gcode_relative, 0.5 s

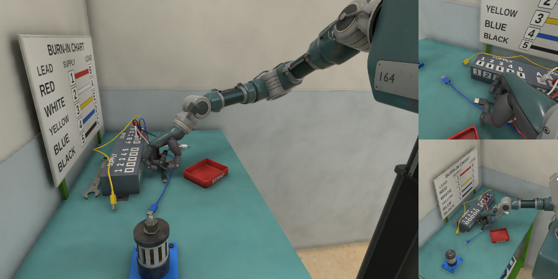R 534 -238 839, 2 47 -88, 100 -2 1, 14, tips 17 26 107, 17 68 108, 6 44 74, -10 40 66, -21 39 60. Base. Camera 516 367 1194, -17 -91 -39, -98 17 4

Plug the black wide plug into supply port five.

G91 G1 X-0.6 Y8.2 Z-8.3 A-0.4 B-0.2 C6.0 S14.4
